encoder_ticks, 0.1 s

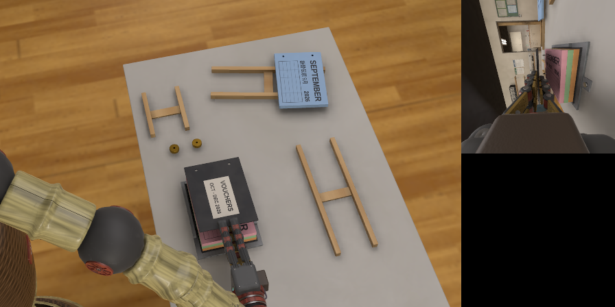R joints 29 72 34 40 -117 -100 120, 636 -51 94, 1 99 -10, -1 -10 -99, 2. Torso joints 392. Base. Camera 481 -736 1455, 13 54 -83, 97 -24 -1
2373,2871,2436,2502,719,910,3414,2,392,0,0,2048

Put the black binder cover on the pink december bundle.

2373,2878,2430,2494,718,906,3413,0,392,0,0,2048
